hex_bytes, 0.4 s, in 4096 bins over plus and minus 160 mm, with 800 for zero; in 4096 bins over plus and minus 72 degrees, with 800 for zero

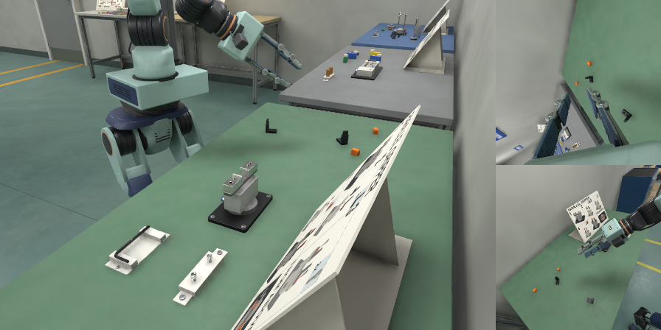R 101 225 911, 79 60 17, -54 79 -28, 40. Base. Camera 455, 0 48 88, 100 0 0

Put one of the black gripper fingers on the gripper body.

7FC6FFC12753799483B4F800800800
